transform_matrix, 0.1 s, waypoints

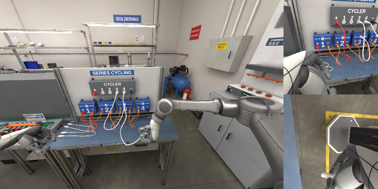R 525 -27 895, 32 78 -54, -64 -24 -73, 0, tips 18 41 120, 19 61 123, 7 49 68, -11 46 60. L 450 361 962, 5 -57 -82, -100 -9 0, 11, tips 17 -31 122, 18 -70 123, 7 -47 80, -11 -43 71. Base. Camera 146 -6 1338, 90 -7 -44, -8 -100 0
right matrix: 0.695 -0.643 0.321 0.525 -0.580 -0.238 0.779 -0.027 -0.425 -0.728 -0.538 0.895; gripper: 0.000; thumb: 0.018 0.041 0.120; index: 0.019 0.061 0.123; middle: 0.007 0.049 0.068; ring: -0.011 0.046 0.060
left matrix: 0.078 -0.996 0.054 0.450 -0.815 -0.095 -0.572 0.361 0.575 0.001 -0.818 0.962; gripper: 0.011; thumb: 0.017 -0.031 0.122; index: 0.018 -0.070 0.123; middle: 0.007 -0.047 0.080; ring: -0.011 -0.043 0.071
base: 0.000 0.000 0.000

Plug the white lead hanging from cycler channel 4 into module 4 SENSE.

right matrix: 0.790 -0.529 0.310 0.556 -0.566 -0.432 0.702 -0.041 -0.238 -0.730 -0.641 0.921; thumb: 0.021 0.069 0.107; index: 0.025 0.035 0.104; middle: 0.007 0.048 0.068; ring: -0.011 0.045 0.061
left matrix: 0.078 -0.996 0.054 0.450 -0.814 -0.095 -0.573 0.361 0.575 0.001 -0.818 0.961; gripper: 0.010; thumb: 0.016 -0.032 0.122; middle: 0.007 -0.047 0.081; ring: -0.011 -0.043 0.070
